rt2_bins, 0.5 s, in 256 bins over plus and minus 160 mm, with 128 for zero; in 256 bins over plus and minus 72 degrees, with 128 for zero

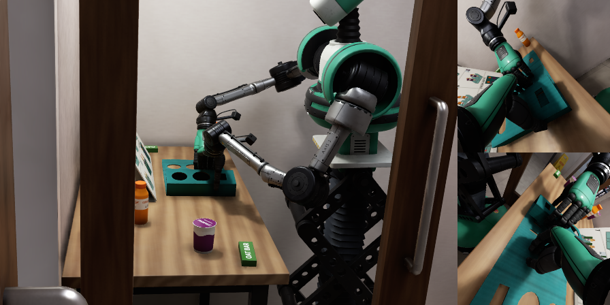R 378 -235 18, 2 -8 -100, -7 99 -8, 14, tips 15 32 124, 21 61 125, 4 62 125, -12 62 122, -28 64 109. L 365 -97 43, 0 -11 -99, -7 99 -11, 81, tips 14 3 124, 21 -93 126, 4 -93 125, -13 -92 121, -28 -92 108. Base. Camera 466 1771 699, -7 -95 -29, -100 6 6

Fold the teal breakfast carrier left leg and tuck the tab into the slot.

0 128 128 128 128 128 128 190 128 128 128 127 128 128 128 128 128 128 128 128 128 128 128 128 127 125 134 129 127 80 127 130 128 128 127 128 128 127 128 128 128 128 128 128 128 128 128 128
